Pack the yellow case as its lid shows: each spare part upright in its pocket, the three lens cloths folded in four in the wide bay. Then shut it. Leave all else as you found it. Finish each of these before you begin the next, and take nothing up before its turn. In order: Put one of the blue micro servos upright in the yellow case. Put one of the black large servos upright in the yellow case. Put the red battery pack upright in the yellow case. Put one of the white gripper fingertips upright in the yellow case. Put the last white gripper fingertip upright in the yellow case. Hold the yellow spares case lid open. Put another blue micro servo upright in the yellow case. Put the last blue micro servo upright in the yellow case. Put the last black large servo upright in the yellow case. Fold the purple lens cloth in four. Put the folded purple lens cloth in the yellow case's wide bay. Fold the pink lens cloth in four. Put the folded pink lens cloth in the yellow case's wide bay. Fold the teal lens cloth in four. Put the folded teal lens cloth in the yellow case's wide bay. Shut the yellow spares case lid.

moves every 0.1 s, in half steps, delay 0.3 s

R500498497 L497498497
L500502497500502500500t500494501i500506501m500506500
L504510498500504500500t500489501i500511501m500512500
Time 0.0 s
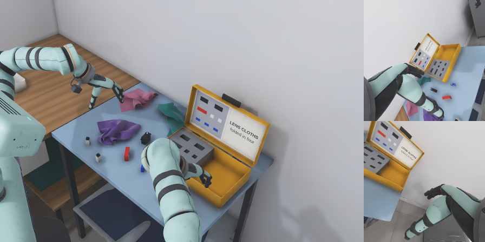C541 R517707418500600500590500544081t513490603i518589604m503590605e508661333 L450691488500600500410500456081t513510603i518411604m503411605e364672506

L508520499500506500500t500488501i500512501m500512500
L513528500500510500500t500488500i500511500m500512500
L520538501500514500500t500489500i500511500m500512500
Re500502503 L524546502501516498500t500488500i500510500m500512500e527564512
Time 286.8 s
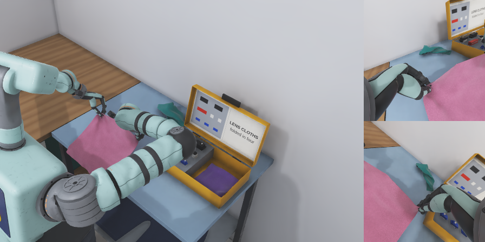C541 R474753518482598507565506576000t511541604i519541605m504539605e508686438 L434756552534586462432494426000t512464603i519456605m504457603e334694537

R519506518505502497500 L518504520505498497500
R515504513 L514502514504498498500
R511502509 L511502509
R503500503501500498500 L506500502501498498500
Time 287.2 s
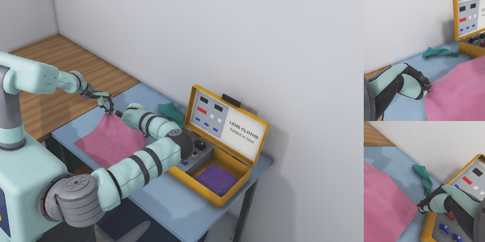C541 R479756524485598510565502576000t511541604i519541605m504539605e507689440 L439758559537586466434498425000t512464603i519456605m504457603e339698538

hold
R500496497
hold
L500496497
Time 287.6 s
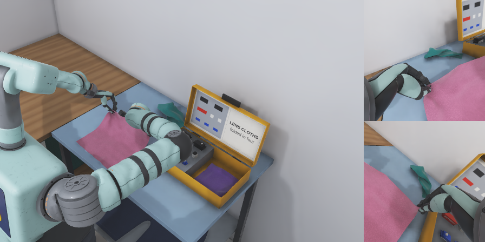C541 R481757526486599511565501576000t511541604i519541605m504539605e506690440 L440759561538586467435499424000t512464603i519456605m504457603e340699538

R497498495 L498496496502502501500
R494500492501500498500 L496498492503504503500
R493500489 L495500488503506503500
R491502485503500500500 L491502485505508504500
R488504483504500498500 L488502483506510505500
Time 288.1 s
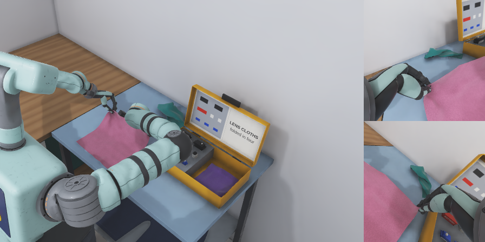C541 R480757525487599511565500576000t511541604i519541605m504539605e506690440 L440759560537587467434499425000t512464603i519456605m504457603e340699538

R484506482504502498500 L487502479506512505500
R481506479504502495500 L485504477506514505500
R481508476504500495500e497502500 L483506476508516506500
R479506475505500497500 L482504475509518508500
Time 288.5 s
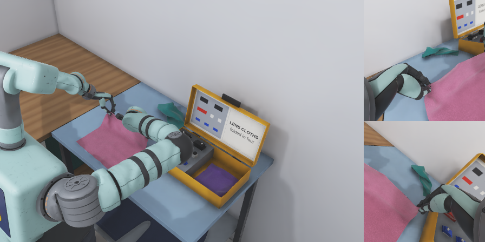C541 R478758523488598513565498576000t511541604i519541605m504539605e507691439 L438760557532589468429500429000t512464603i519456605m504457603e338699538

R479502472 L482500472511518506500t503485494
R479502472503502497500 L482498472511518506500
R479500475504502495500 L483496473509516508500
R479498475505500497500 L485498475509516508500i498512495
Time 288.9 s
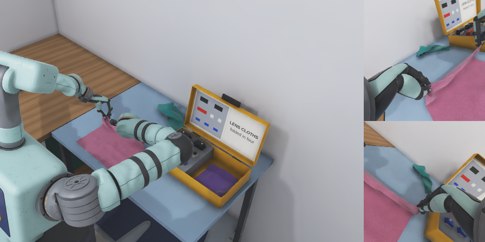C541 R474760518491598517566493575000t511541604i519541605m504539605e507692439 L434762553524592470421501439000t512464603i519456605m504457603e336697537

R480498474505500497500 L483498476511518506500
R480500474504502495500 L482498475511518506500t503485493
R478500474504502495500 L482498472511516506500
R478502474e495504506 L483498473509516505500i497513494
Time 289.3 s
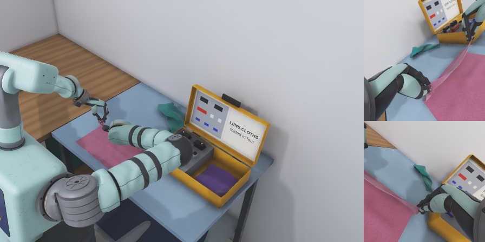C541 R469761513494598520566489574000t511541604i519541605m504539605e507693439 L430763548516596475414501449000t512464603i519456605m503456604e334695536

R480504474504500498500e495504506 L482498475509516505500
R482504475504500498500 L483502476511518506500
R481504476503502497500 L483504476510518503500t504484493
R479508475 L483504476510516503500
